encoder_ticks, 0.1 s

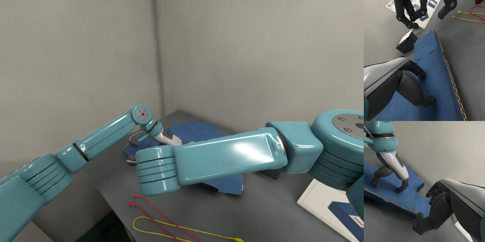R joints 112 -2 -97 103 53 -113 128, 517 24 898, 26 -6 -96, 85 -46 26, 33, tips 16 14 108, 16 80 109, 6 44 75. L joints 82 25 -58 69 90 -75 -50, 620 103 817, 2 -1 -100, -12 99 -1, 60, tips 13 -10 123, 19 -86 125, 4 -86 125. Torso joints 170. Base. Head 8 31. Camera 217 12 1245, 85 11 -52, 13 -99 0
3321,2029,939,3225,2647,764,3505,33,16,14,108,16,80,109,6,44,75,2979,2334,1392,2830,3066,1190,1482,60,13,-10,123,19,-86,125,4,-86,125,170,0,0,2048,2136,2405

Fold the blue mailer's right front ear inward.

3375,2102,870,3340,2696,803,3603,32,15,14,108,15,79,108,6,44,75,2958,2332,1386,2815,3065,1197,1460,61,15,-9,125,21,-84,125,4,-85,125,168,0,0,2048,2136,2405
